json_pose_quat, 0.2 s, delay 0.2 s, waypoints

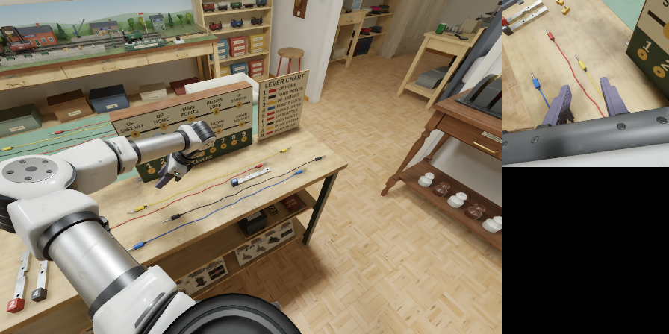R 767 174 139, 5 70 -71, 100 -7 1, 44. Base. Head -12 45. Camera 250 -17 662, 69 -15 -71, -21 -98 0
{"arm": {"position": [0.767, 0.174, 0.139], "rotation": [0.256, -0.675, -0.634, -0.279], "gripper": 0.044}, "base": [0.000, 0.000, 0.000], "head": [-0.209, 0.787]}

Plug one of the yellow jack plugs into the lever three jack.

{"arm": {"position": [0.768, 0.263, 0.038], "rotation": [0.308, -0.533, -0.757, -0.219]}, "base": [0.000, 0.000, 0.001]}
